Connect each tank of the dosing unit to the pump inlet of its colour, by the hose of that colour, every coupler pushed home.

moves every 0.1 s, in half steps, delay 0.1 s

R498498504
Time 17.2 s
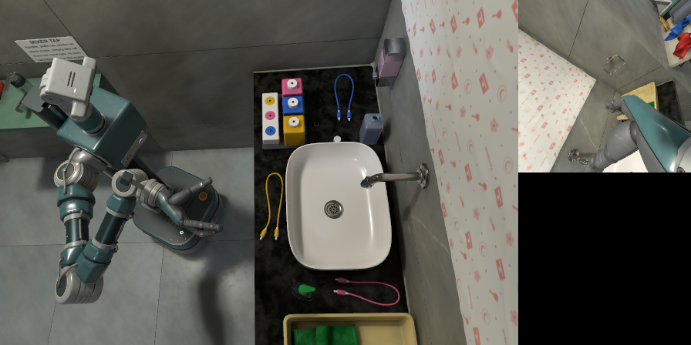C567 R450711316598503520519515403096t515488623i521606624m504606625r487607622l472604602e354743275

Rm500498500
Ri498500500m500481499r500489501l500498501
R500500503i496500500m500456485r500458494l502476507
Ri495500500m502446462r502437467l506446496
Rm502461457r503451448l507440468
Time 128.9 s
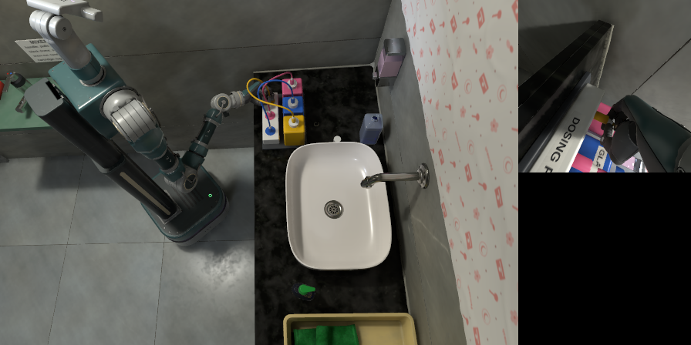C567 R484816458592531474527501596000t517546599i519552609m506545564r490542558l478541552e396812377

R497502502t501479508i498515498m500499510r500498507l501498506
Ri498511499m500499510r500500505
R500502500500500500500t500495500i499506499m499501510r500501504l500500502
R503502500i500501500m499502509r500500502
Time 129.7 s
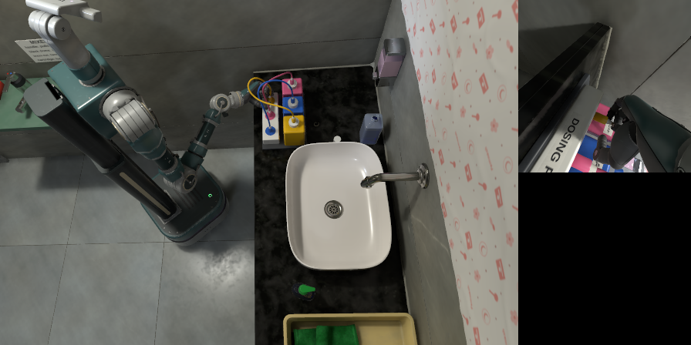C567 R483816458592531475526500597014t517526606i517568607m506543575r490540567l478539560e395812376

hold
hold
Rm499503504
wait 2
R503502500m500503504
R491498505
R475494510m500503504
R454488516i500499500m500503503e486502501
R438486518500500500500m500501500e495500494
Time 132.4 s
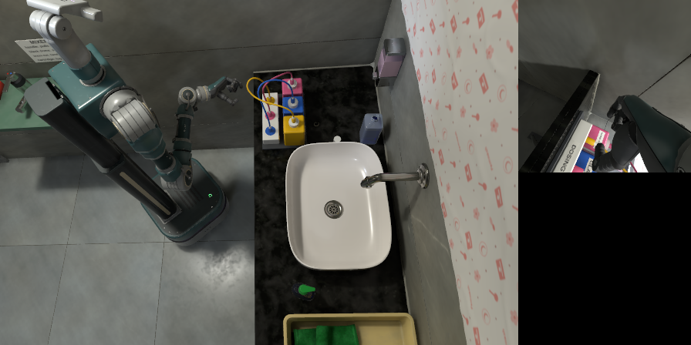C567 R449818468592531475526501596033t515514609i515580611m506544574r490540567l478539560e391812377

hold
hold
hold
hold
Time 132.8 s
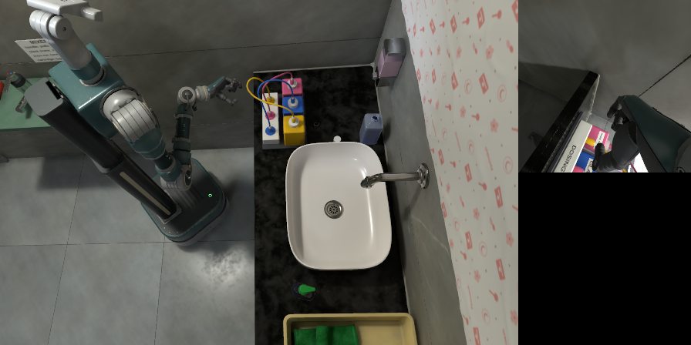C567 R449818468592531475526501596033t515514609i515580611m506544574r490540567l478539560e391812377

hold
hold
hold
hold
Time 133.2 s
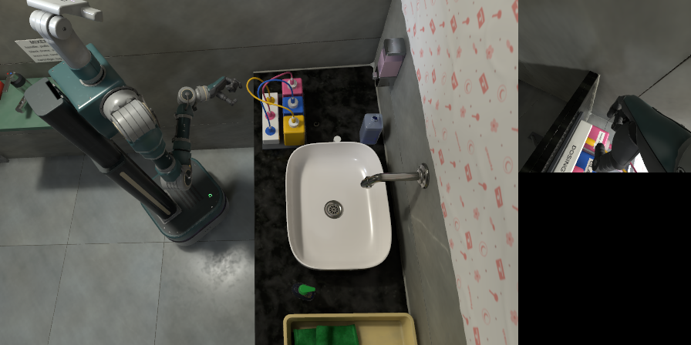C567 R449818468592531475526501596033t515514609i515580611m506544574r490540567l478539560e391812377

done
